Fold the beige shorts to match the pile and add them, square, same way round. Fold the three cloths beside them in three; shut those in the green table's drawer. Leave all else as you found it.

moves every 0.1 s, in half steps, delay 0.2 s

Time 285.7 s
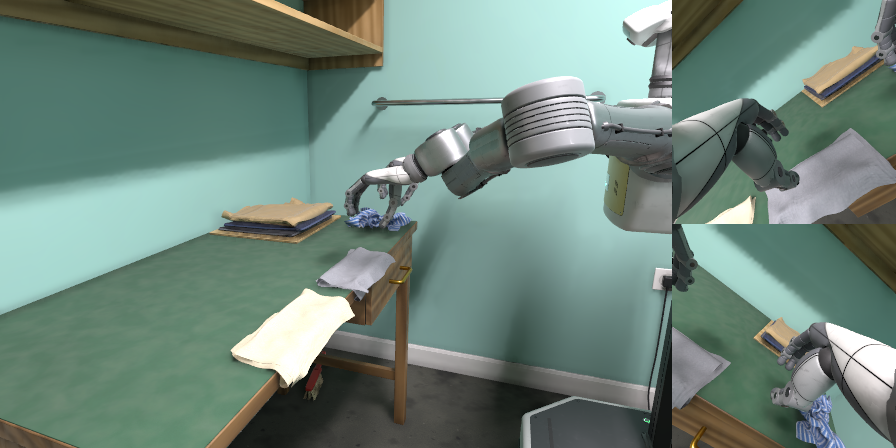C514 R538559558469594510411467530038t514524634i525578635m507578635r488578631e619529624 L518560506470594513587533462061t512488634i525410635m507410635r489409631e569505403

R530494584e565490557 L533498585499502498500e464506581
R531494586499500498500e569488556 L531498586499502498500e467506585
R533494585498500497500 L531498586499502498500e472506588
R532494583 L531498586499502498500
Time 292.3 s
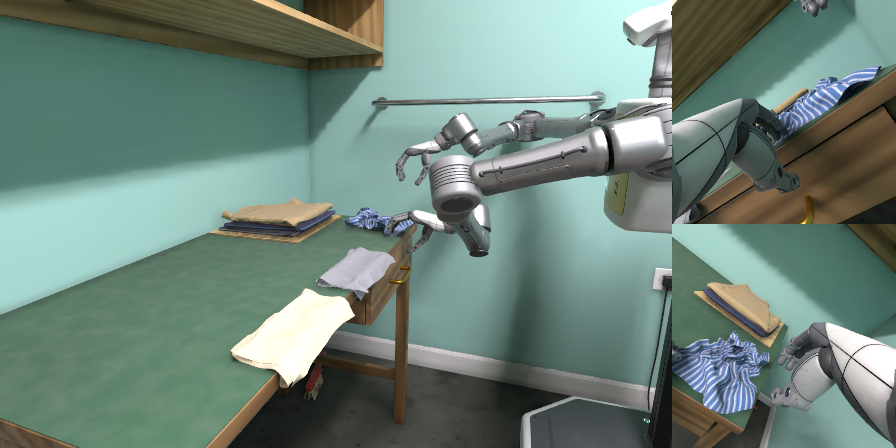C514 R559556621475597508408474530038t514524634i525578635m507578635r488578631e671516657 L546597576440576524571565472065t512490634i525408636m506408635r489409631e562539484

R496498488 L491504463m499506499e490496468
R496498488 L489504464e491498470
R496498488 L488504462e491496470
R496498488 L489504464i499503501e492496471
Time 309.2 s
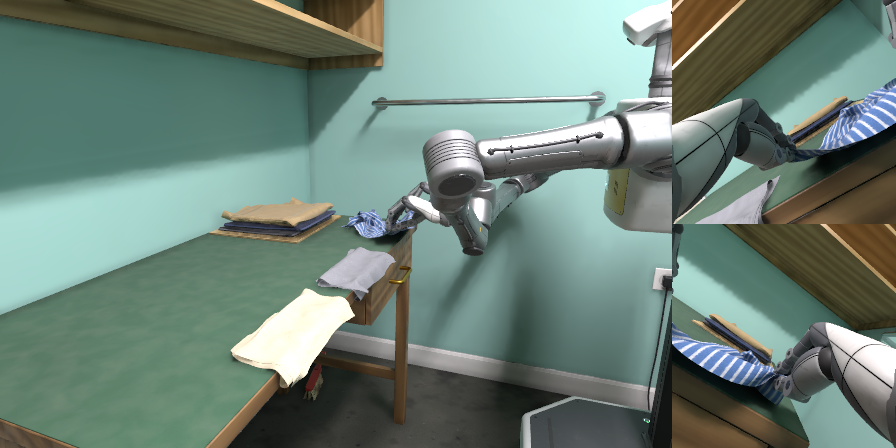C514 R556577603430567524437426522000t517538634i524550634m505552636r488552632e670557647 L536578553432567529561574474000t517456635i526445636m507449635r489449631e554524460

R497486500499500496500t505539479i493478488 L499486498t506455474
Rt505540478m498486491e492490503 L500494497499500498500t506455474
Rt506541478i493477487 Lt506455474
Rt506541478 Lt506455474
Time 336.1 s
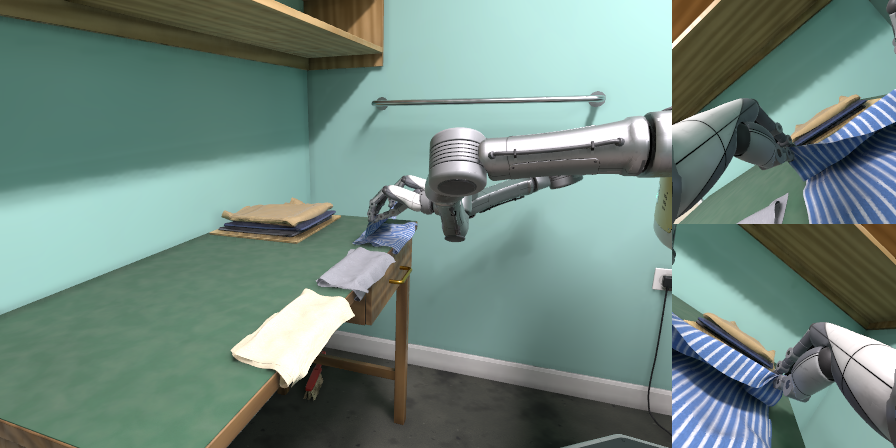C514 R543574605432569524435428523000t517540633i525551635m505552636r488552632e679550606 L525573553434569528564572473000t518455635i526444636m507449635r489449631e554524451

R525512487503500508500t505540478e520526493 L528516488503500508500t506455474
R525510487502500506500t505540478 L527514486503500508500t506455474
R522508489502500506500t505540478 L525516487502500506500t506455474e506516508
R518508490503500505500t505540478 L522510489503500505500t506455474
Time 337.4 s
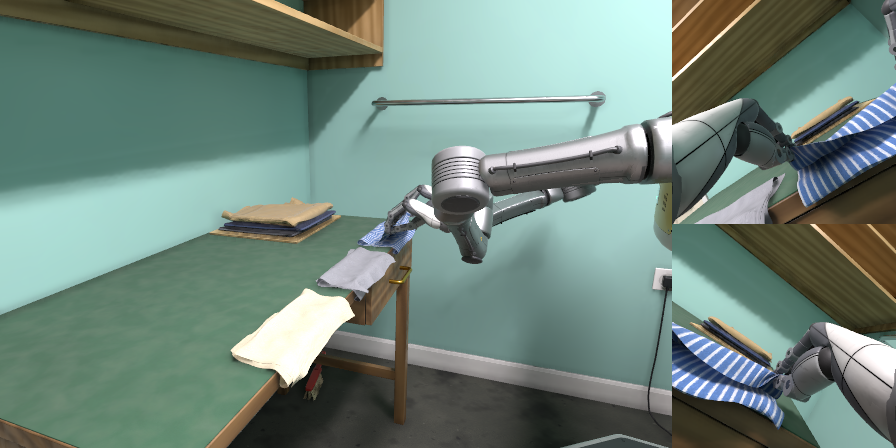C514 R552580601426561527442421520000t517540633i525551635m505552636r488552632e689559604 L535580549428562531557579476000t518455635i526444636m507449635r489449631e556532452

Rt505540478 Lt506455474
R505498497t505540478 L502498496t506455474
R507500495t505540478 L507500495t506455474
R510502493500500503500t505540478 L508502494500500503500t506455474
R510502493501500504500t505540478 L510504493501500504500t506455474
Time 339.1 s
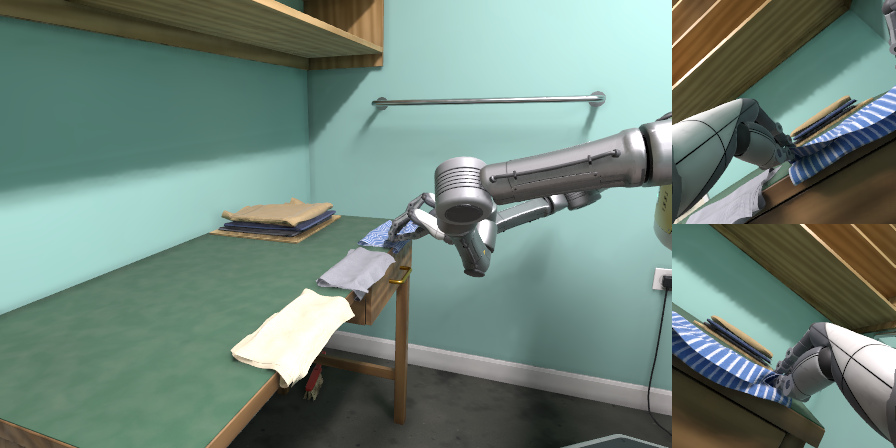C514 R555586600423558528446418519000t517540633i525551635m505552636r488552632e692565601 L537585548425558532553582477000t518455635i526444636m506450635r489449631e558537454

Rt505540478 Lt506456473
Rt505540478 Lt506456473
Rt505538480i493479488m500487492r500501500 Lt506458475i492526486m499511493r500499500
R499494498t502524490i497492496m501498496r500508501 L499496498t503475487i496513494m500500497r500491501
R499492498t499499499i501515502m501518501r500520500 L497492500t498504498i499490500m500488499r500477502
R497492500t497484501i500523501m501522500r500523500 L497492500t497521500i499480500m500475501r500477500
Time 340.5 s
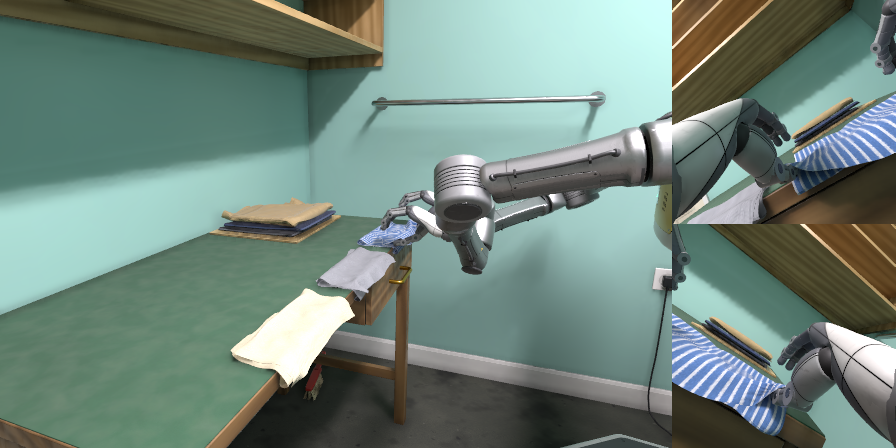C514 R554583601423558528445418519039t514523634i525578635m507578635r488578631e690564602 L536583549425557533553582478038t514477634i525422635m506422635r489422631e558536454

hold
hold
R513498494 L510496493
R524498488e515496504 L522496489
R539496482e527492508 L533498484
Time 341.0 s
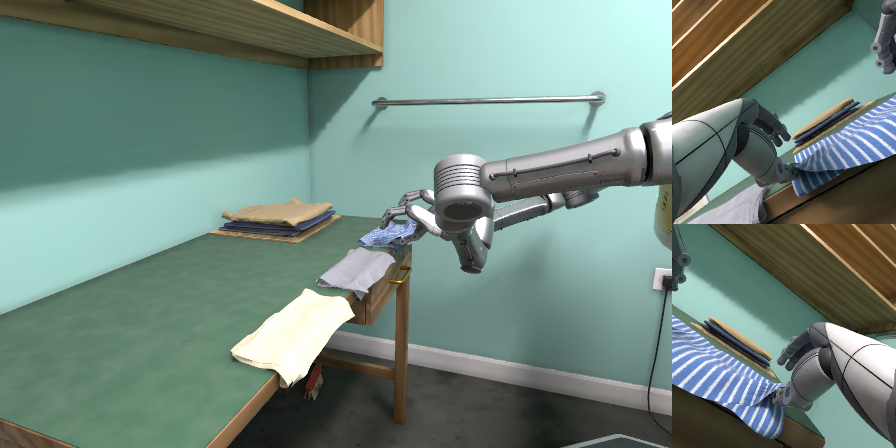C514 R553583601423558528446418519037t514524634i525577635m506577635r488578631e690564602 L536583549425557533553582478038t514476634i525422635m506422635r489422631e557536454

R547496479e535494507 L539498482e503504505
R548496478e538496505 L539498482499500498500e502502503
R543492482498500497500 L534492486498500497500e500500500
R525474490495500489500 L518476487495500489500e494484495
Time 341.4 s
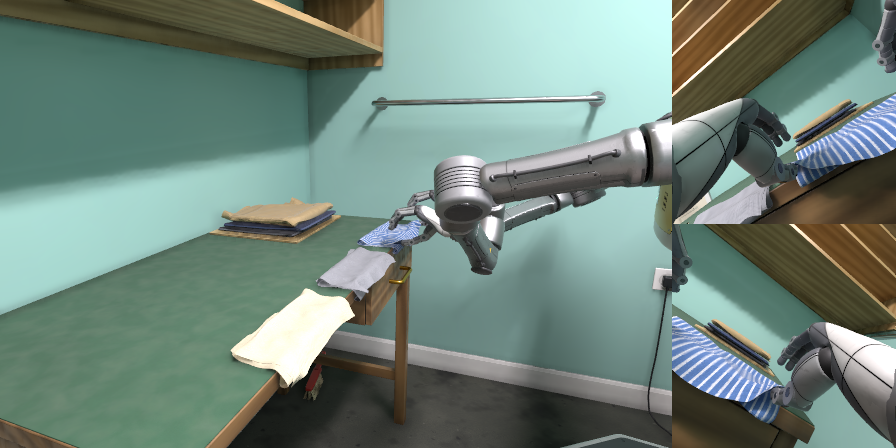C514 R562583598423558528445418519037t514524634i525577635m506577635r488578631e696563603 L542583546425557533553582478038t514476634i525422635m506422635r489422631e558536454

R506456498493500480500 L503456493492500481500e485462486
R494442502492500479500 L492444499489500478500e483450483
R491442501491500477500 L490444500489500478500e485452482
R490446502492500474500 L486448500490500475500e485450479
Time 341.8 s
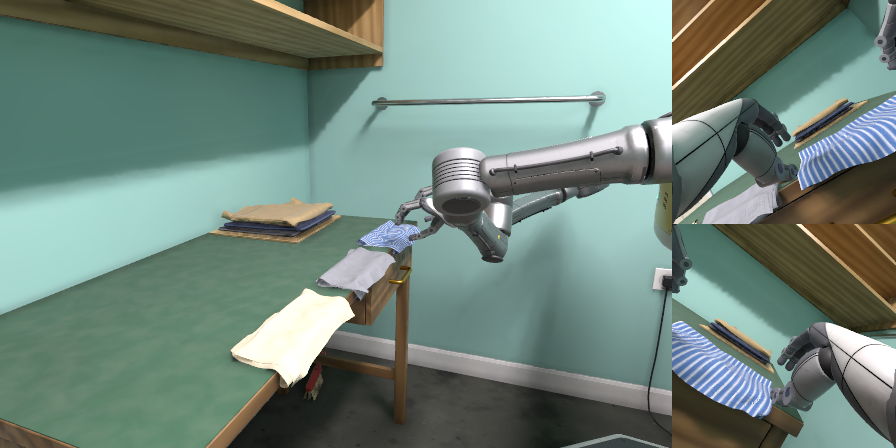C514 R566577597429565525438424522037t514524634i525577635m506577635r488578631e700556607 L546577545431565530560576474038t514476634i525422635m506422635r489422631e556533452

R483452504491500470500 L481452504488500472500
R476456507491500470500 L474456508488500472500
R469460512489500471500 L468458510488500472500
R463464514488500469500 L462464512488500472500
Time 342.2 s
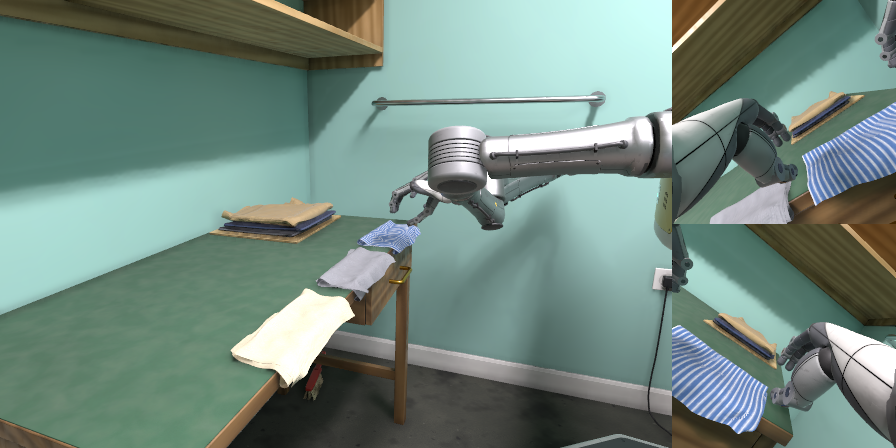C514 R563568598442579521426439526037t514524634i525577635m506577635r488578631e694538612 L543568545444579524573561468038t514476634i525422635m506422635r489421631e553522448

R459466514489500471500 L459466514488500472500
R458472513492500474500 L459472514490500475500e499466498
R462478512491500477500 L462478515492500479500e502470503
R471484511495502482500 L468486510494500485500
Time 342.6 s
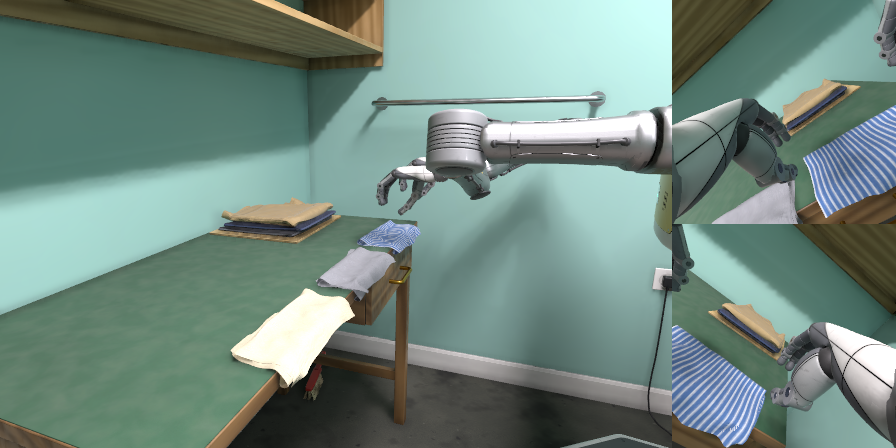C514 R556562601460590514415457530037t514524634i525577635m506577635r488578631e684522613 L535562548461591516583542464038t514476634i525422635m506422635r489421631e552514445

R477488506496502488500 L477490506496500488500
R488494504498500494500 L490494502
hold
L503498498500500500500
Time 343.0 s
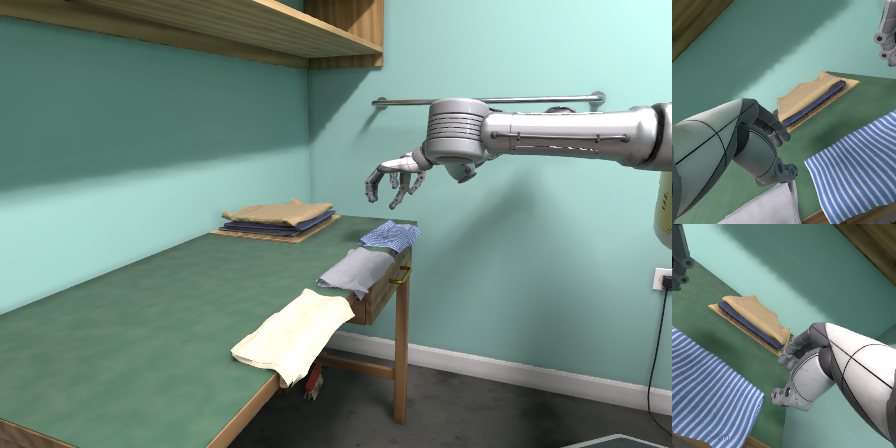C514 R550560603471595510410469532037t514524634i525577635m506577635r488578631e675513611 L530560550472595512587531462038t514476634i525422635m506422635r489421631e552509446

L502498496
hold
R504500495t500501500m500499500r500499500
R516504488502500503500t500502500m500500501r500497500
R531510481504500509500t501512498i500495499m500498500 L500498497
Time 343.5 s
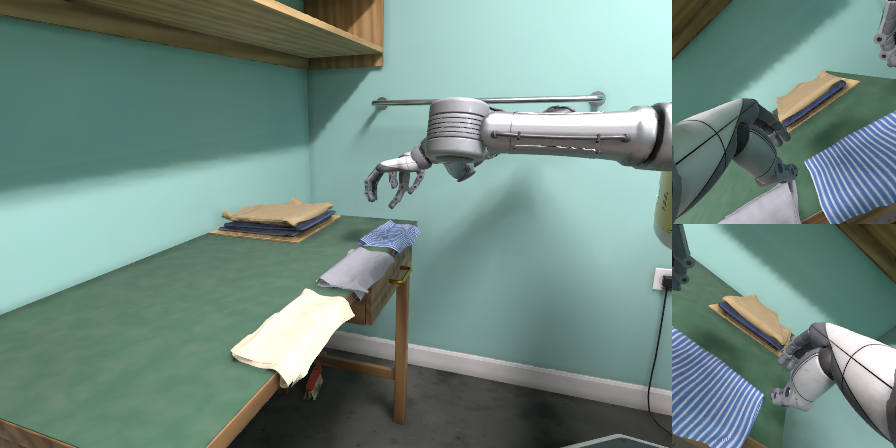C514 R550560603471595510410469531037t514524634i525577635m506577635r488578631e675512611 L530560551472595512587531462038t514476634i525422635m506422635r489421631e552509446

R547522469506500515500t500502500i500498500m500498500e539538510
R557530462505500518500t500506499i500497500m500497499
R558536454507500520500t499495501i500501501m500499500
R554540452508500521500
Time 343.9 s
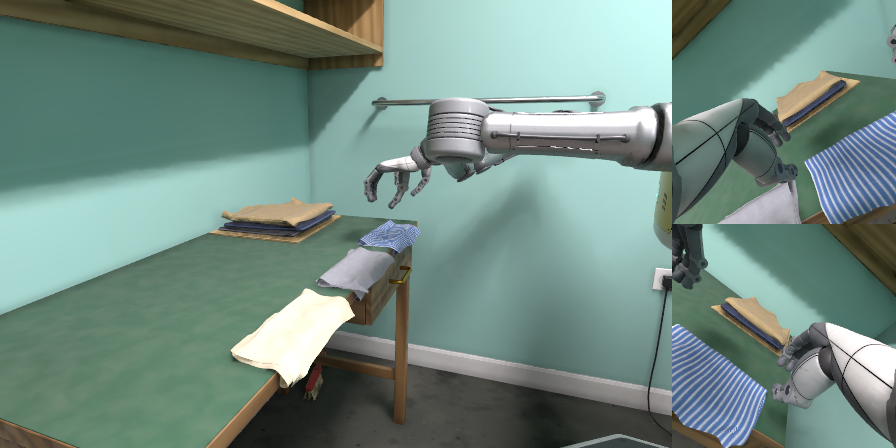C514 R555562600465593513412463531028t515531633i525574635m506576635r488575631e680516613 L529560550472595512587531462038t514476634i525422635m506422635r489421631e552509446

R546546448510500525500t499496501
R538552446510500527500e528592488
R528556443510500527500
R520558442508500526500
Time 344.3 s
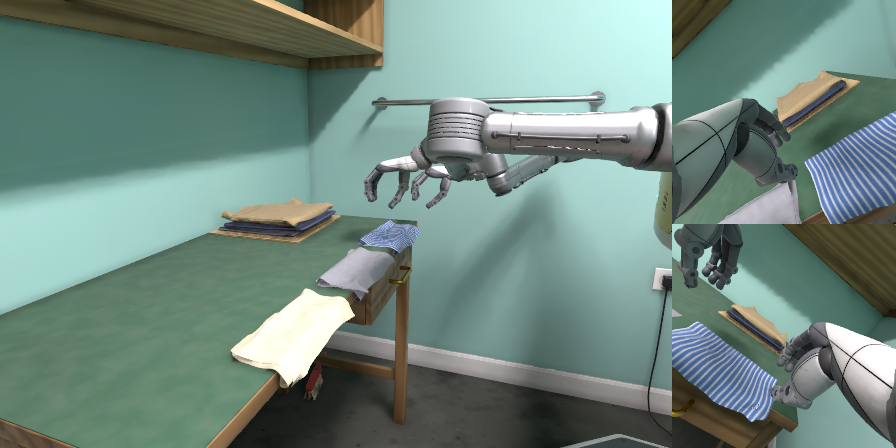C514 R566570591451586518419448528032t515527634i525575635m506575635r488575631e690530613 L530560550472595512587531462038t514476634i525422635m506422635r489421631e552509446

R512556440509500523500
R506556439509500523500
R502556440509502523500e488590459
R497558441509502523500e483584455
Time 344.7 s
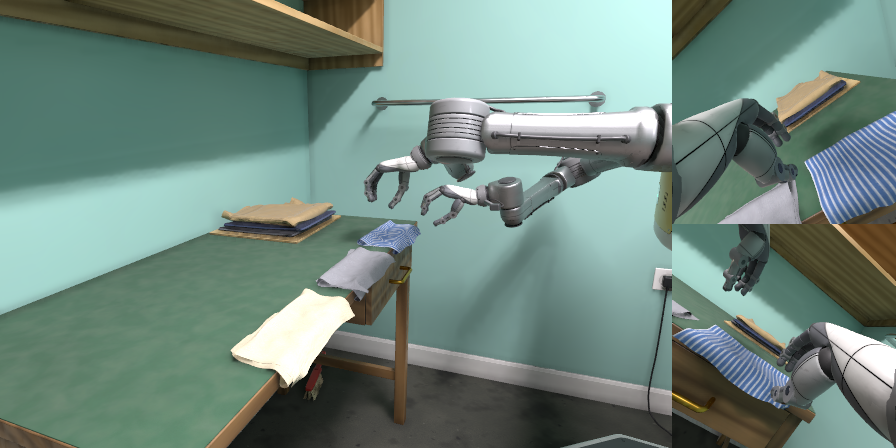C514 R570581580437574523430433525032t515526634i525575635m506575635r488575631e694550609 L529560551472595512587531462038t514476634i525422635m506422635r489421631e552509446

R491558443509500523500e479578453
R487558443509500523500e477576450
R482558444508500521500e470570447
R478556447508502521500e464562445
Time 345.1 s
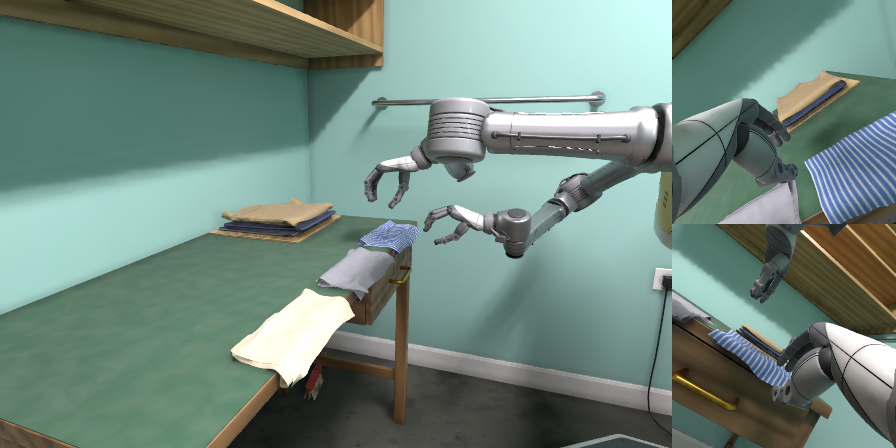C514 R569592569426561528442421521032t515526634i525575635m506575635r488575631e691567600 L529560550472595512587531462038t514476634i525422635m506422635r489421631e552509446

R473554451508502521500e456554445
R469554453507502520500
R467548457507500517500
R469540466508500514500
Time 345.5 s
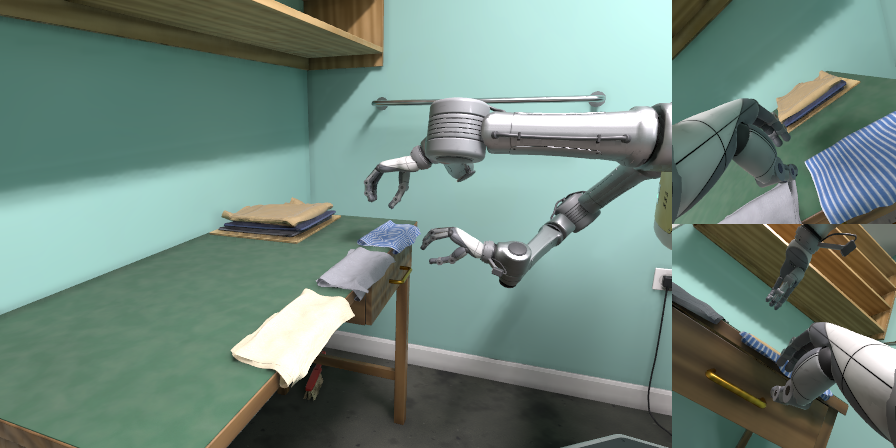C514 R564603559418547532456412517032t515526634i525575635m506575635r488575631e684580589 L530560550472595512587531462038t514476634i525422635m506422635r489421631e552509446

R474530474505500511500
R481522479503500508500
R489510488
R497502495501500502500
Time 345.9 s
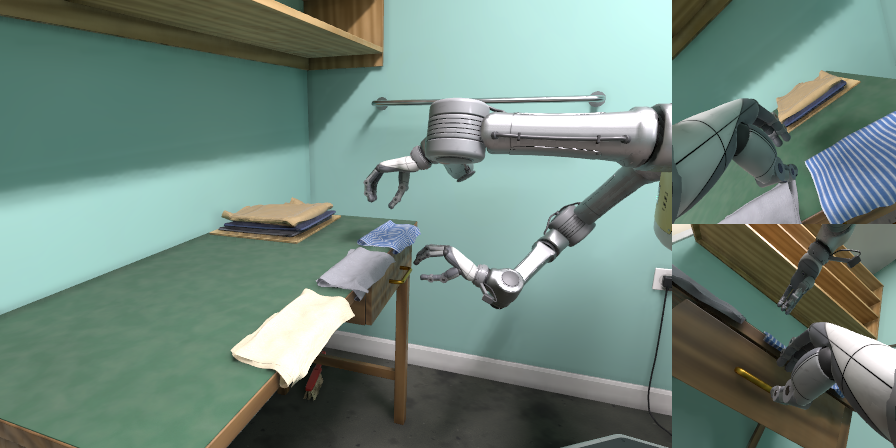C514 R558612552413536534466407513032t515526634i525575635m506575635r488575631e676588579 L529560550472595512587531462038t514476634i525422635m506422635r489421631e552509446

hold
hold
hold
hold
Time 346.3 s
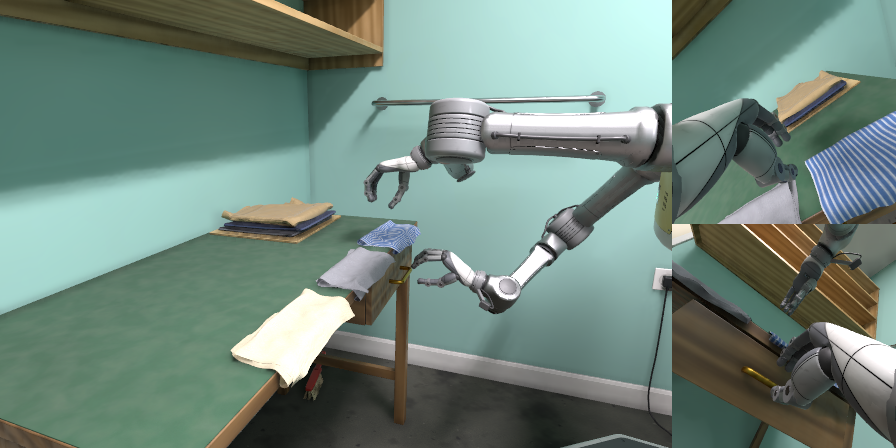C514 R556613550412534534468406512032t515526634i525575635m506575635r488575631e674589576 L529560550472595512587531462038t514476634i525422635m506422635r489421631e552509446

R503498500
R501498502
hold
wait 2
R496500501
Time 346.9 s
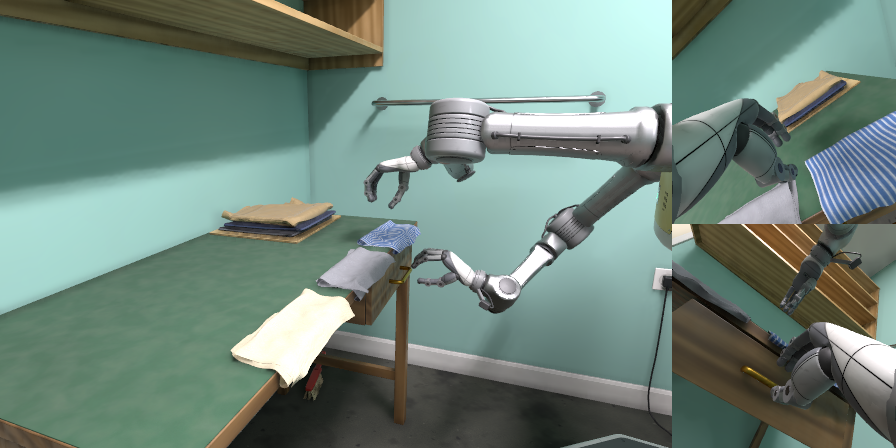C514 R556613551412534534468406512032t515526634i525575635m506575635r488575631e674588577 L529560550472595512587531462038t514476634i525422635m506422635r489421631e552509446

R488504504
R480506507
R475508510
R473510510
R473510510
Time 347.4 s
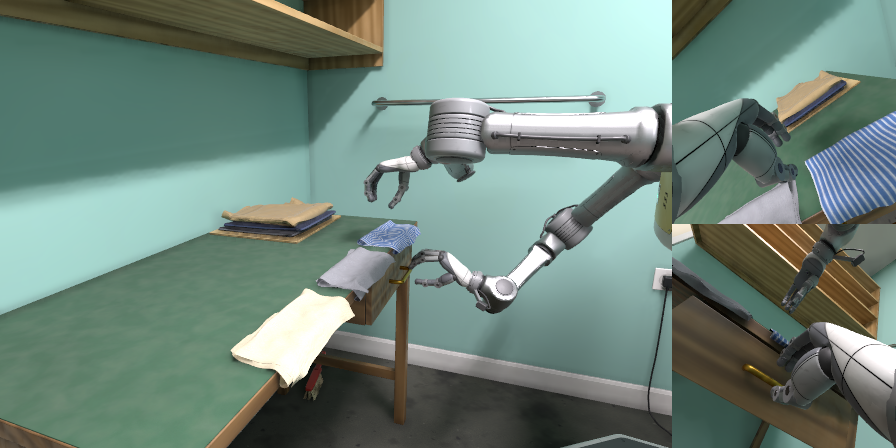C514 R554614551412534534468406512032t515526634i525575635m506575635r488575631e673588576 L529560550472595512587531462038t514476634i525422635m506422635r489421631e552509446

R477508509
R479506508
R483506504
R488504504
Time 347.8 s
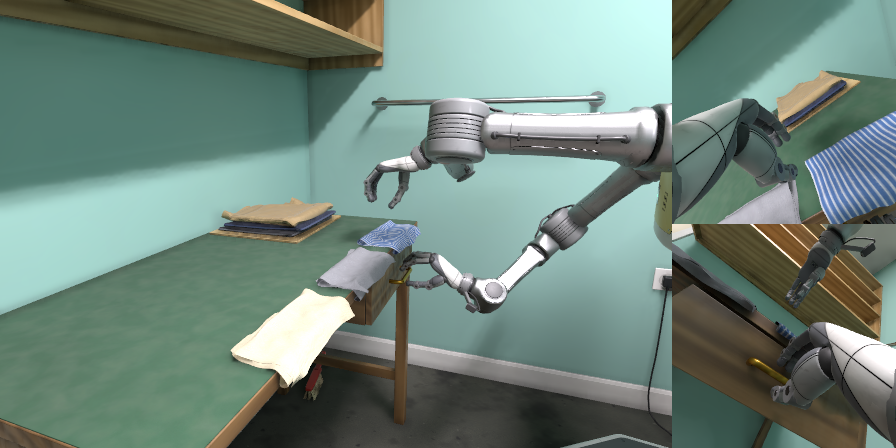C514 R548617554412534534468406512032t515526634i525575635m506575635r488575631e668588574 L529560550472595512587531462038t514476634i525422635m506422635r489421631e552509446

hold
hold
hold
Rt501504500i500496500m500497500r500497500
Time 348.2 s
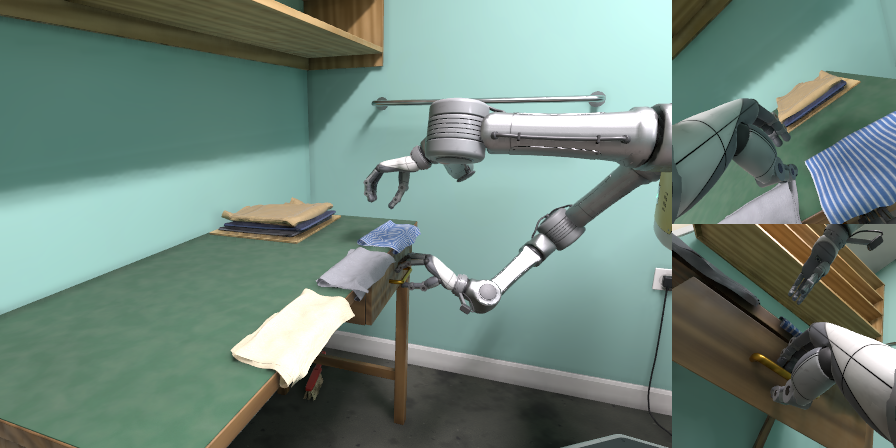C514 R545618555412534534468406512032t515526634i525575635m506575635r488575631e666588572 L529560550472595512587531462038t514476634i525422635m506422635r489421631e552509446

Rt501506500i500495500m500495500r500496500
Ri500495500r500496500
Rt501505500i500495500m500495500r500496500
Rt501504500i500495500m500495500r500496500
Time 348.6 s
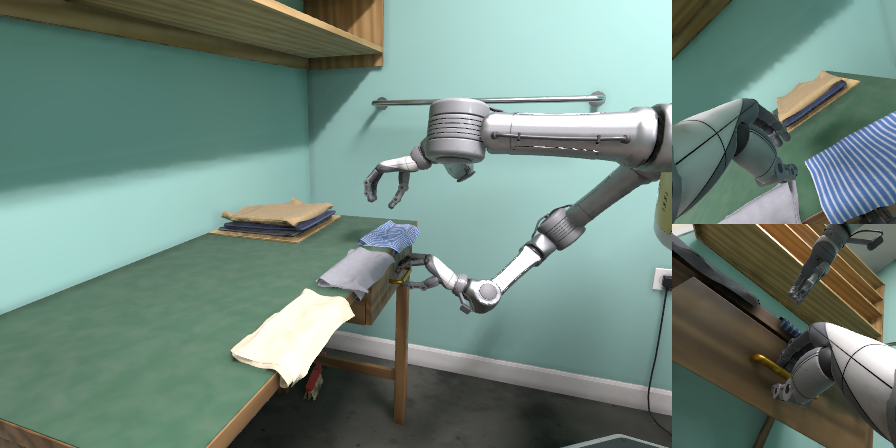C514 R545618555412534534468406512024t515531634i525571636m506571635r488572631e666588572 L529560550472595512587531462038t514476634i525422635m506422635r489421631e552509446

Rt501504500i500494500m500495500r500496500
Rt501504500i500494500m500495500r500496500
Rt501504500i500494500m500495500r500496500
Rt501504500i500494500m500495500r500496500
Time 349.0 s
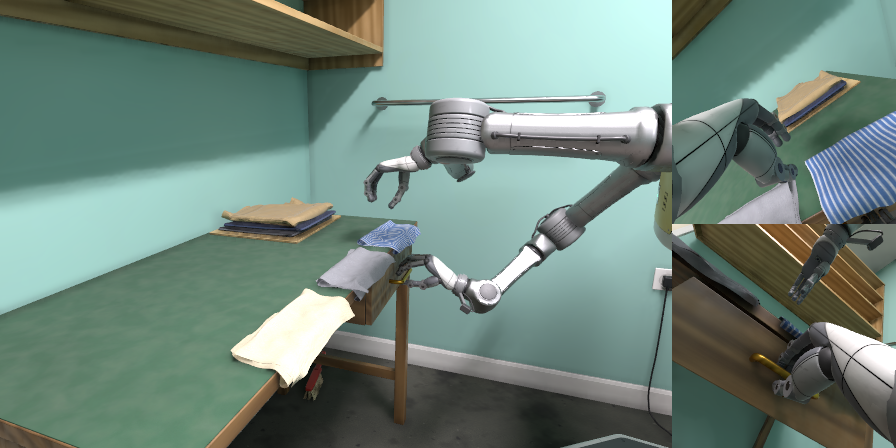C514 R545618555412534534468406512013t516536634i525565636m506565635r488567631e666588572 L529560550472595512587531462038t514476634i525422635m506422635r489421631e552509446

Rt501504500i500494500m500495500r500496500
Rt501504500i500494500m500495500r500496500
Rt501504500m500495500r500496500
Rt500501500m500500499r500495500
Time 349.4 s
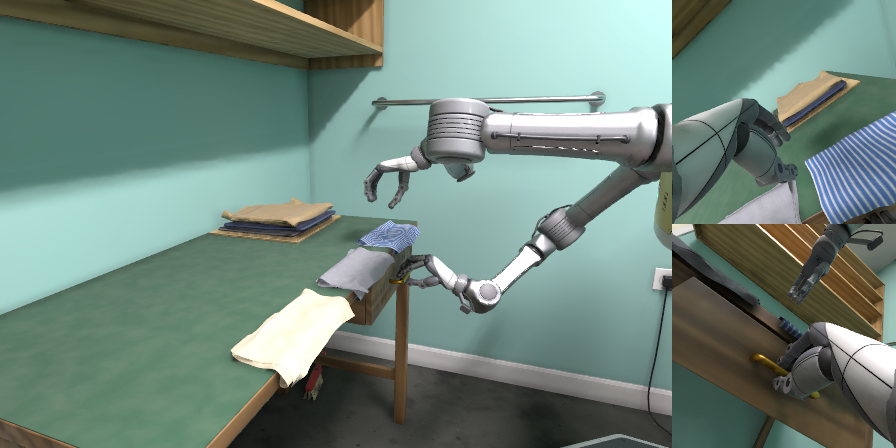C514 R545618555412534534468406512002t517541634i525558636m506559635r488562631e666588572 L529560550472595512587531462038t514476634i525422635m506422635r489421631e552509446

Rt502516494i497488495m500497498r500493500
Rt504532484i495479489m499493495r500492500
Rt506541475i494474485m499489494
Rt505538478i494476487r501493497
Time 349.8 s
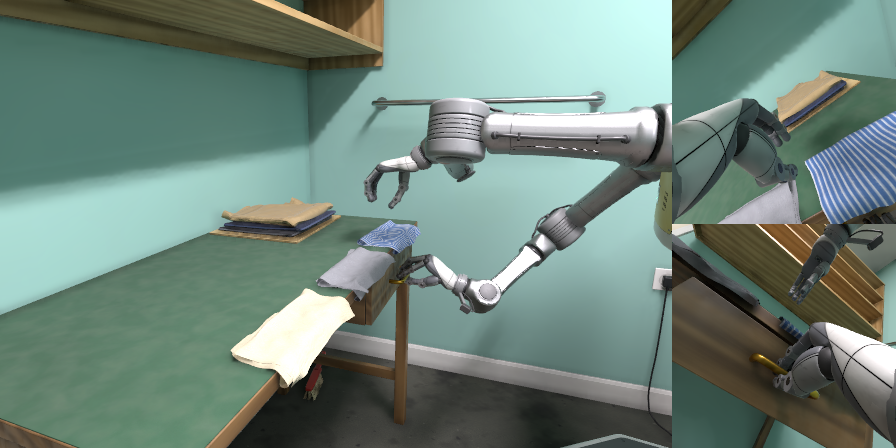C514 R545618555413534534468406512000t517543634i525556636m506555634r488556632e666588572 L529560550472595512587531462038t514476634i525422635m506422635r489421631e552509446

Rt504536479i495476487r501491496
Rt504535480m500494497
Rt504536479i494475487r500493497
Rt504536479i494475487
Rt504536479r500493496
Rt504536479
R507492495t504536479m500494497
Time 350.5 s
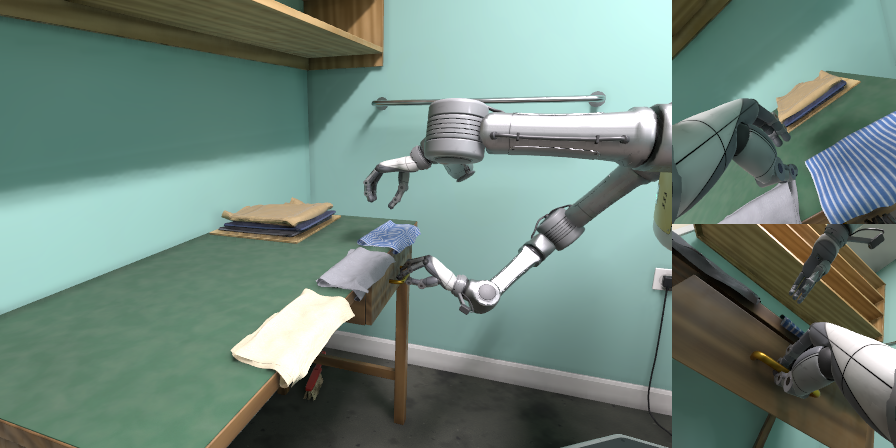C514 R545618555412534534468406512000t518546633i525555635m506551632r489552631e666588572 L529560550472595512587531462038t514476634i525422635m506422635r489421631e552509446

R508494494t504536479
R513494494t504536479
R516494491t504536479
R519494489t504536479
R522494489t504536479
R522494489t504536479
R519496489t503536479e505500504
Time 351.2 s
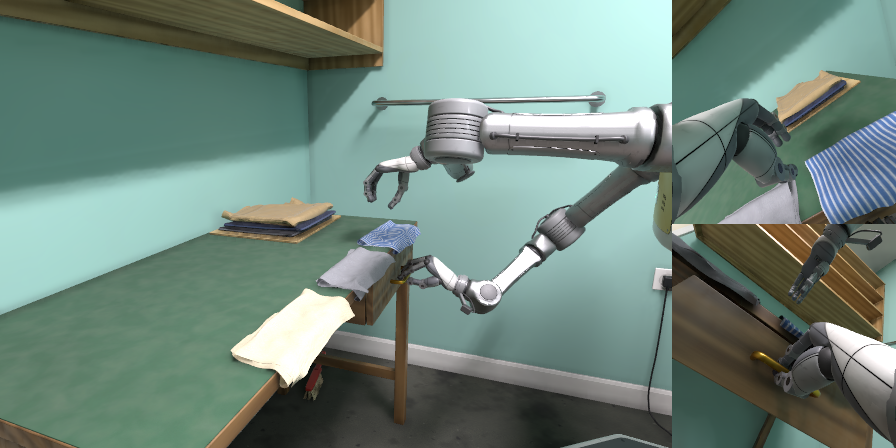C514 R546618555412534534468406512000t518546633i525555635m506551632r489553631e667588573 L529560550472595512587531462038t514476634i525422635m506422635r489421631e552509446

R518496490t503536479
R516496491t503536480r500492496
Rt503536480
Rt503536480
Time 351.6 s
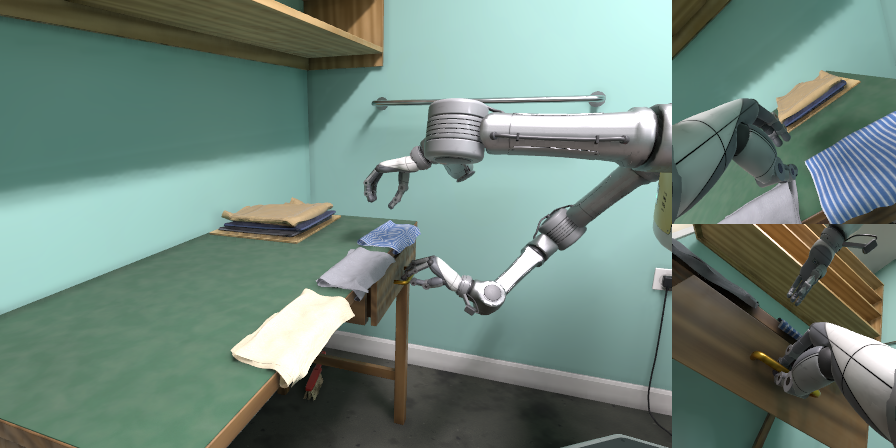C514 R548618554412534534468406512000t518546633i525555635m506551632r489553631e668588574 L529560550472595512587531462038t514476634i525422635m506422635r489421631e552509446

Rt503536480
Rt503536480
Rt503536480
R514496492t503536480
R522496489t503536480
R531496485t503536480r501491495
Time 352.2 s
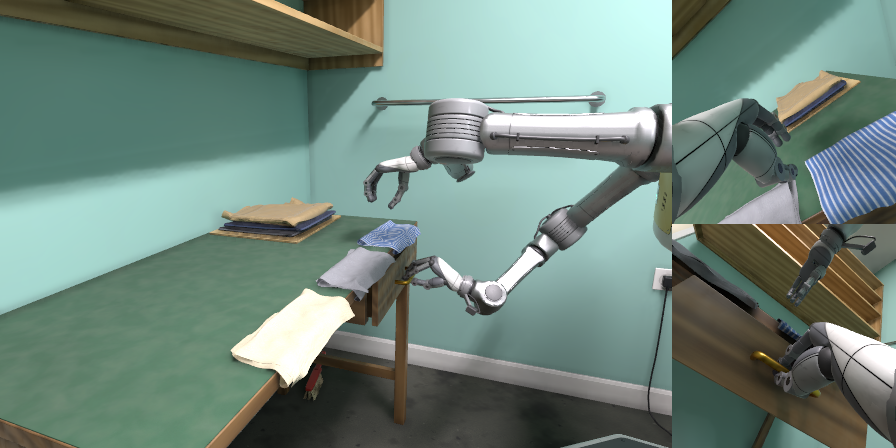C514 R549618554412534534468406512000t518546633i525555635m506551632r488553631e668588574 L529560550472595512587531462038t514476634i525422635m506422635r489421631e552509446

R539496482t502536480
R545496481t502536480
R548496478t502536480
R548496478t502536480
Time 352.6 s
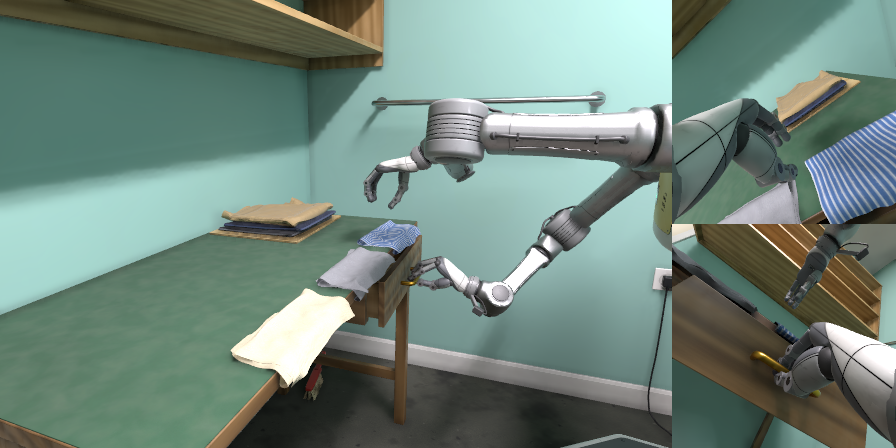C514 R553618552412534534468406512000t518546633i525555635m506551632r489552631e671589574 L529560550472595512587531462038t514476634i525422635m506422635r489421631e552509446

R547496479t502536480
R547496479t502535480
R547496479t502535480
R548496478t502535480e525504504
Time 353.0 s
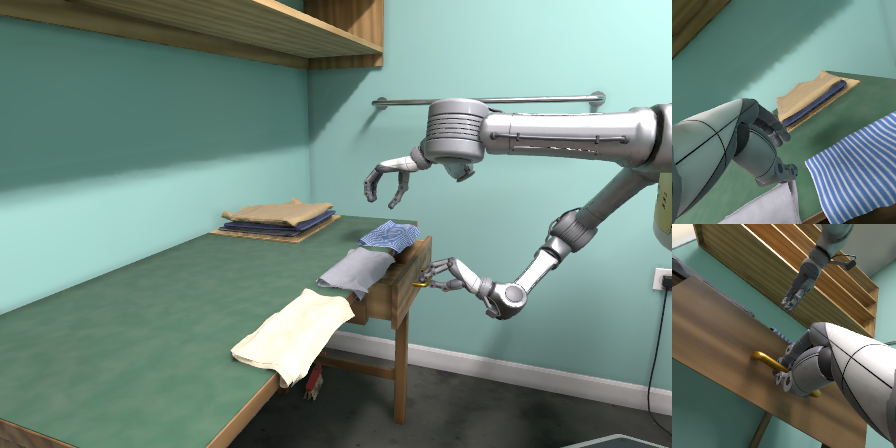C514 R561618549412534534468406512000t518546633i525555635m506551632r489552631e677591575 L529560550472595512587531462038t514476634i525422635m506422635r489421631e552509446

R547496479t502535480
R547496479t502535480i493475487
R547496479t502535480
R548496478t502535480
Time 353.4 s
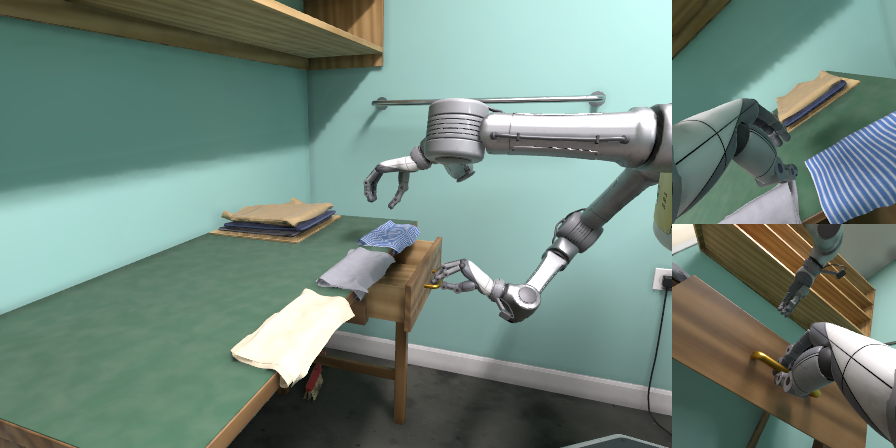C514 R569618546412534534468406512000t518546633i525555635m506551632r489552631e682591577 L529560550472595512587531462038t514476634i525422635m506422635r489421631e552509446

R548496478t502535480
R548496478t502535480
R547496479t502535481
R545496481t502535481
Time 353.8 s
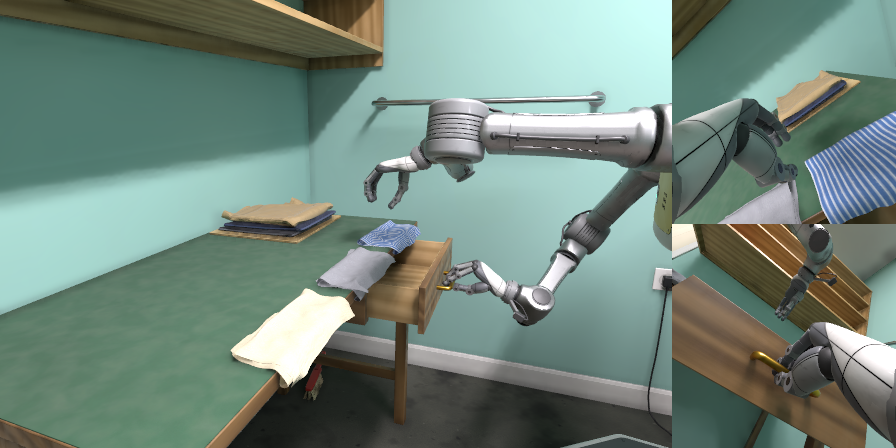C514 R577618543412534534468406512000t518546633i526555635m506551632r489552631e687593577 L529560550472595512587531462038t514476634i525422635m506422635r489421631e552509446

R542496483t501535481
R537496483t501535481e516500501
R531496485t501535481
R522496489t501535481
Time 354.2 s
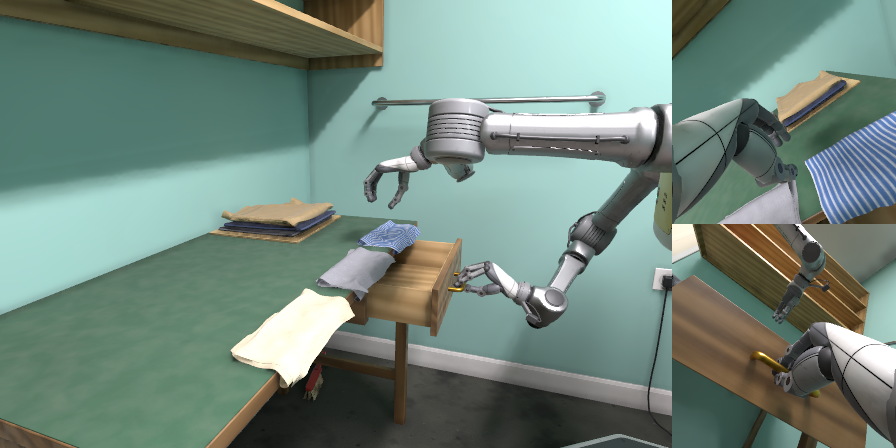C514 R583618540412534534468406512000t518546633i526555635m506551632r489552631e692594577 L529560550472595512587531462038t514476634i525422635m506422635r489421631e552509446

Rt501535481
R511496495t501535481
Rt501535481r500491495
Rt501535481
R513496494t501535481
R520496491t501535481
R526496489t501535481r501490495
